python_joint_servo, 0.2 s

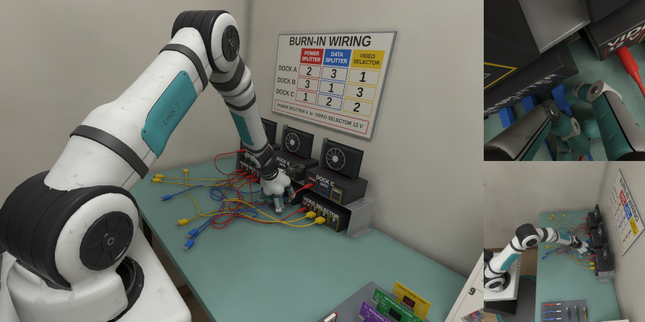R joints -27 45 96 -72 13 -91, 710 270 824, 59 6 -81, -80 -8 -59, 39, tips 0 28 99, 10 1 142, 15 22 108, -16 22 108, -18 2 145. Torso joints 633. Base. Camera 51 -343 1305, 56 75 -36, 81 -58 6
arm.servo_j([-0.469, 0.793, 1.675, -1.259, 0.228, -1.585])
arm.gripper.move(0.039)
arm.move_thumb(0.000, 0.028, 0.099)
arm.move_index(0.010, 0.001, 0.142)
arm.move_middle(0.015, 0.022, 0.108)
arm.move_ring(-0.016, 0.022, 0.108)
arm.move_little(-0.018, 0.002, 0.145)
torso.move(0.633)
base.move(0.000, 0.000, 0.000)

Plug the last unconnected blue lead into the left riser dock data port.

arm.servo_j([-0.464, 0.804, 1.653, -1.221, 0.228, -1.628])
arm.gripper.move(0.038)
arm.move_thumb(0.000, 0.028, 0.100)
arm.move_index(-0.007, -0.001, 0.132)
arm.move_middle(0.016, 0.022, 0.108)
arm.move_little(0.001, 0.001, 0.135)
